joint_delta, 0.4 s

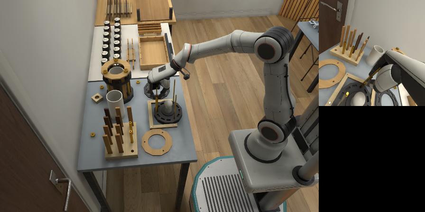R joints 51 17 112 47 46 -99, 525 -337 972, 9 12 -99, 99 -9 8, 2, tips 21 50 176, 23 82 178, 9 64 90, -14 59 80, -31 59 72. Torso joints 529. Base. Camera 606 531 1950, -7 -63 -77, -99 11 0

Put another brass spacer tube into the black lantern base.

R500500500500499500504t500496500i499503500m500497505r500500505l501498505 B500500500
